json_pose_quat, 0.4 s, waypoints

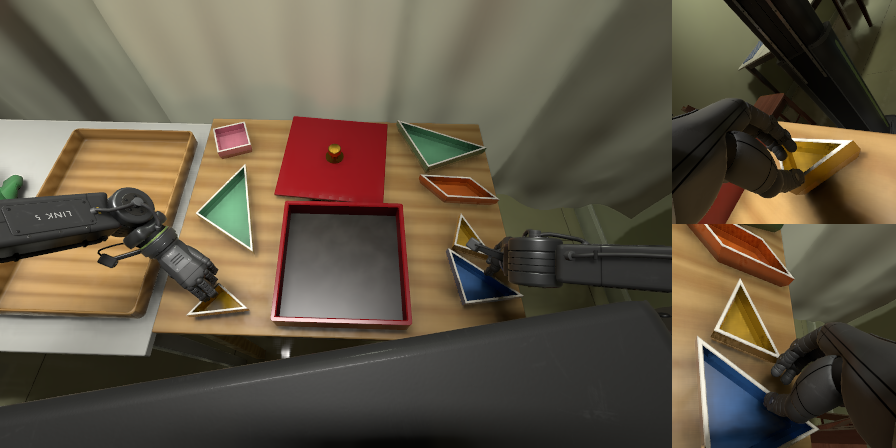R 292 -362 952, -10 11 -99, 67 -73 -15, 16, tips 13 25 104, 20 53 105, 5 54 105, -9 34 55, -18 33 50. L 335 221 951, -14 -13 -98, 72 67 -19, 17, tips 13 -24 105, 20 -54 105, 5 -54 105, -8 -34 55, -17 -33 50. Base. Head -9 62. Camera 117 -11 1570, 46 -7 -88, -16 -99 0
{"right": {"position": [0.292, -0.362, 0.952], "rotation": [0.071, -0.928, -0.363, 0.027], "gripper": 0.016, "thumb": [0.013, 0.025, 0.104], "index": [0.020, 0.053, 0.105], "middle": [0.005, 0.054, 0.105], "ring": [-0.009, 0.034, 0.055], "little": [-0.018, 0.033, 0.050]}, "left": {"position": [0.335, 0.221, 0.951], "rotation": [0.038, -0.396, -0.913, 0.086], "gripper": 0.017, "thumb": [0.013, -0.024, 0.105], "index": [0.020, -0.054, 0.105], "middle": [0.005, -0.054, 0.105], "ring": [-0.008, -0.034, 0.055], "little": [-0.017, -0.033, 0.050]}, "base": [0.000, 0.000, 0.000], "head": [-0.157, 1.080]}

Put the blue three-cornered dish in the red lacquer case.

{"right": {"position": [0.293, -0.362, 0.933], "rotation": [0.072, -0.927, -0.368, 0.028], "middle": [0.005, 0.053, 0.105], "ring": [-0.009, 0.034, 0.056]}, "left": {"position": [0.334, 0.222, 0.952], "index": [0.020, -0.054, 0.106], "middle": [0.005, -0.053, 0.105], "ring": [-0.008, -0.033, 0.055]}, "head": [-0.160, 1.080]}
